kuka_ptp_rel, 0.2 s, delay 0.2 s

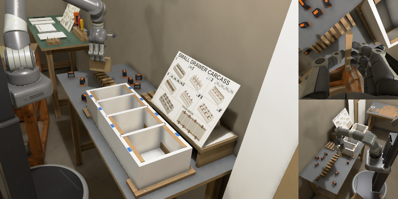R joints -68 36 -89 119 21 78 83, 498 -14 256, 4 3 -100, -83 -56 -5, 13, tips 0 -20 175, 30 17 178, 0 17 178, -30 17 178. Torso joints 763. Base. Camera -378 -1221 835, 64 58 -50, 69 -72 5

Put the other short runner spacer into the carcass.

PTP_REL {A1 2.46, A2 -0.43, A3 -3.49, A4 2.79, A5 -0.59, A6 -0.25, A7 0.19}
GRIP(0.6)
